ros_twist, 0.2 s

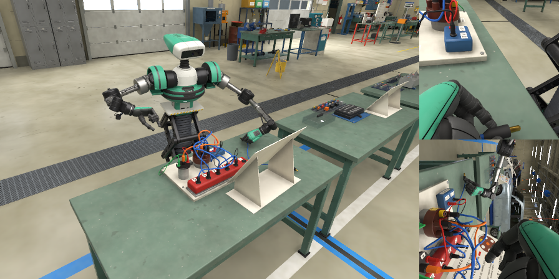R 505 -357 301, 66 40 -63, -43 90 12, 15, tips 15 26 124, 15 69 125, 6 43 74, -10 40 66, -21 39 59. L 399 297 28, -63 -17 -76, -24 97 -1, 4, tips 16 -32 124, 16 -57 126, 7 -45 63, -10 -43 56, -22 -42 51. Base. Camera 1724 -690 917, -77 41 -48, 45 89 4

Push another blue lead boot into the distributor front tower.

right_twist: {linear: {x: 0.000, y: 0.000, z: 0.000}, angular: {x: 0.00, y: 0.00, z: 0.00}}
right_gripper: {position: 0.015}
right_thumb: {thumb_x: 0.000, thumb_y: 0.000, thumb_z: 0.000}
right_index: {index_x: 0.000, index_y: 0.000, index_z: 0.000}
right_middle: {middle_x: 0.000, middle_y: 0.000, middle_z: 0.000}
right_ring: {ring_x: 0.000, ring_y: 0.000, ring_z: 0.000}
right_little: {little_x: 0.000, little_y: 0.000, little_z: 0.000}
left_twist: {linear: {x: -0.071, y: -0.002, z: 0.027}, angular: {x: 0.00, y: 0.00, z: 0.00}}
left_gripper: {position: 0.000}
left_thumb: {thumb_x: 0.000, thumb_y: 0.000, thumb_z: 0.000}
left_index: {index_x: 0.000, index_y: 0.000, index_z: 0.000}
left_middle: {middle_x: 0.000, middle_y: 0.000, middle_z: 0.000}
left_ring: {ring_x: 0.000, ring_y: 0.000, ring_z: 0.000}
left_little: {little_x: 0.000, little_y: 0.000, little_z: 0.000}
cmd_vel: {linear: {x: 0.000, y: 0.000}, angular: {z: 0.00}}
